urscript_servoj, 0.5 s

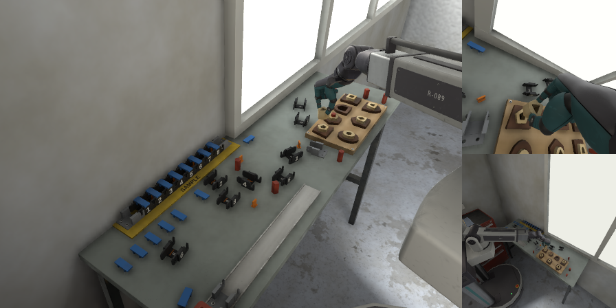R joints 21 78 74 9 -47 -20, 648 -194 107, -9 -2 -100, 99 -11 -9, 8, tips 15 27 122, 15 68 123, 7 32 70, -8 28 65, -17 31 57. Torso joints 689. Base. Camera -45 686 761, 64 -46 -62, -59 -81 0
servoj([0.3646, 1.3561, 0.074, 0.1516, -0.8171, -0.3412])
rq_move(232)
set_thumb([0.015, 0.027, 0.122])
set_index([0.015, 0.068, 0.123])
set_middle([0.007, 0.032, 0.070])
set_ring([-0.008, 0.028, 0.065])
set_little([-0.017, 0.031, 0.057])
set_torso([0.689])
set_base([0.000, 0.000, 0.0000])

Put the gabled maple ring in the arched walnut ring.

servoj([0.3982, 1.3747, 0.141, -0.2989, -0.9103, 0.4917])
rq_move(255)
set_thumb([0.017, 0.045, 0.116])
set_index([0.017, 0.051, 0.119])
set_middle([0.007, 0.032, 0.071])
set_ring([-0.008, 0.029, 0.063])
set_little([-0.016, 0.030, 0.058])
